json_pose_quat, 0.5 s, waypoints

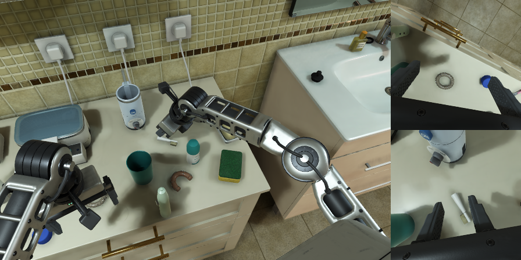R 707 -99 78, 46 21 -86, 42 -91 0, 40. L 511 179 191, 0 0 -100, 0 100 0, 110. Camera 216 104 763, 51 -33 -80, -52 -85 2
{"right": {"position": [0.707, -0.099, 0.078], "rotation": [0.057, -0.942, -0.209, -0.255], "gripper": 0.040}, "left": {"position": [0.511, 0.179, 0.191], "rotation": [0.000, 0.000, 1.000, 0.000], "gripper": 0.110}}

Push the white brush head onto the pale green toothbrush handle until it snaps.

{"right": {"position": [0.712, -0.097, 0.065], "rotation": [0.057, -0.941, -0.213, -0.258]}}
